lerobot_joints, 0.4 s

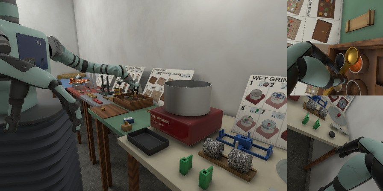R joints 30 140 -57 138 83 -13 46, 310 -428 261, 0 0 -100, 100 0 0, 81, tips 13 -10 103, 18 89 104, 3 90 105. L joints 22 67 -27 102 55 -72 44, 491 433 102, 1 34 -94, -99 11 3, 0, tips 12 -32 105, 13 -49 106, 5 -37 56. Torso joints 302. Base. Camera 445 -671 364, 10 97 -24, 99 -10 -2
{"right_j1.pos": 30.2, "right_j2.pos": 139.8, "right_j3.pos": -57.3, "right_j4.pos": 137.9, "right_j5.pos": 83.4, "right_j6.pos": -13.4, "right_j7.pos": 45.6, "right_grip.pos": 100, "right_thumb_x.pos": 12.6, "right_thumb_y.pos": -10.3, "right_thumb_z.pos": 103.3, "right_index_x.pos": 17.8, "right_index_y.pos": 89.0, "right_index_z.pos": 104.3, "right_middle_x.pos": 3.4, "right_middle_y.pos": 89.6, "right_middle_z.pos": 105.3, "left_j1.pos": 21.5, "left_j2.pos": 66.7, "left_j3.pos": -26.8, "left_j4.pos": 102.0, "left_j5.pos": 54.9, "left_j6.pos": -71.6, "left_j7.pos": 43.7, "left_grip.pos": 0, "left_thumb_x.pos": 12.3, "left_thumb_y.pos": -31.7, "left_thumb_z.pos": 105.1, "left_index_x.pos": 13.2, "left_index_y.pos": -48.8, "left_index_z.pos": 105.9, "left_middle_x.pos": 5.5, "left_middle_y.pos": -36.6, "left_middle_z.pos": 56.3, "t1.pos": 301.5, "forward.pos": 0.0, "left.pos": 0.0, "turn_left.pos": 0.0}

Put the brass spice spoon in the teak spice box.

{"right_j1.pos": 30.2, "right_j2.pos": 139.8, "right_j3.pos": -57.3, "right_j4.pos": 137.9, "right_j5.pos": 83.4, "right_j6.pos": -13.4, "right_j7.pos": 45.6, "right_grip.pos": 100, "right_thumb_x.pos": 12.6, "right_thumb_y.pos": -10.3, "right_thumb_z.pos": 103.3, "right_index_x.pos": 17.8, "right_index_y.pos": 89.0, "right_index_z.pos": 104.3, "right_middle_x.pos": 3.4, "right_middle_y.pos": 89.6, "right_middle_z.pos": 105.3, "left_j1.pos": 17.0, "left_j2.pos": 67.7, "left_j3.pos": -23.9, "left_j4.pos": 106.0, "left_j5.pos": 53.7, "left_j6.pos": -86.3, "left_j7.pos": 64.5, "left_grip.pos": 0, "left_thumb_x.pos": 12.8, "left_thumb_y.pos": -39.0, "left_thumb_z.pos": 102.8, "left_index_x.pos": 14.2, "left_index_y.pos": -41.0, "left_index_z.pos": 103.5, "left_middle_x.pos": 5.4, "left_middle_y.pos": -36.6, "left_middle_z.pos": 56.9, "t1.pos": 301.5, "forward.pos": 0.0, "left.pos": 0.0, "turn_left.pos": 0.0}
